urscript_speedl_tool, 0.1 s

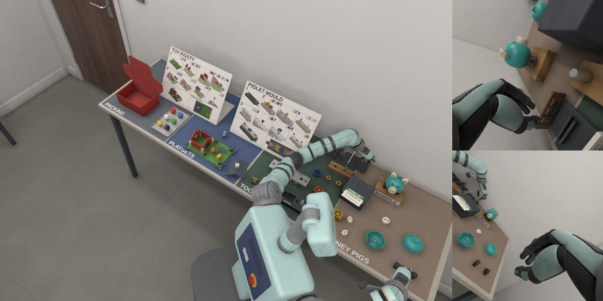R 574 1088 321, 39 91 15, 62 -38 69, 13, tips 12 26 105, 18 52 105, 3 53 105. L 727 1352 977, 32 91 24, -78 11 62, 13, tips 13 -27 104, 17 -52 105, 3 -52 105. Base. Camera 1420, 2 80 60, 100 -2 0

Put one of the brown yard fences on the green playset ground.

speedl(in_tool([0.000, 0.000, 0.000, 0.00, 0.00, 0.00]), a=5) # right
rq_move(210) # right
set_thumb([0.000, 0.000, 0.000]) # right
set_index([0.000, 0.000, 0.000]) # right
set_middle([0.000, 0.000, 0.000]) # right
speedl(in_tool([0.006, 0.003, 0.029, 0.00, 0.00, 0.00]), a=5) # left
rq_move(214) # left
set_thumb([0.000, 0.000, 0.000]) # left
set_index([0.000, 0.000, 0.000]) # left
set_middle([0.000, 0.000, 0.000]) # left
set_base([0.000, 0.000, 0.00])
